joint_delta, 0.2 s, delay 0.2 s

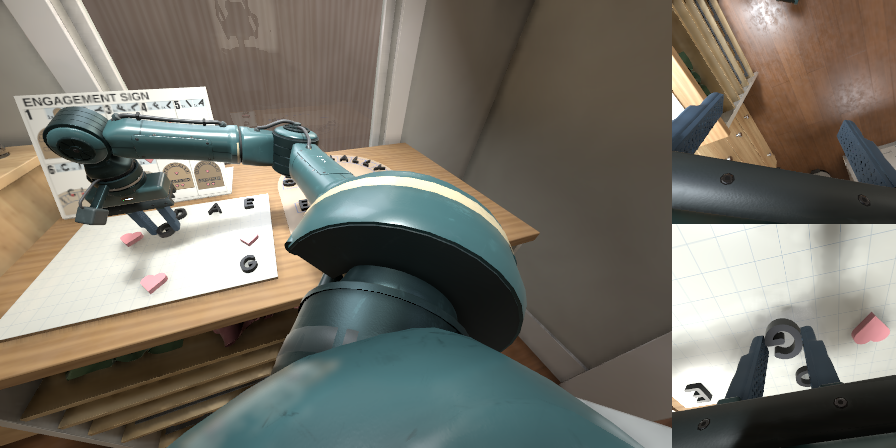R joints 86 50 -75 93 76 -103 93, 520 -311 883, 12 -17 -98, 81 59 -1, 32. L joints 154 34 -120 91 -40 101 -131, 378 175 1136, 0 0 -100, 0 100 0, 110. Torso joints 259. Base. Head -72 40. Camera 56 -81 1196, 24 -73 -64, -95 -31 0

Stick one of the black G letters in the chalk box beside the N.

R463723536664538514442468 B500500500
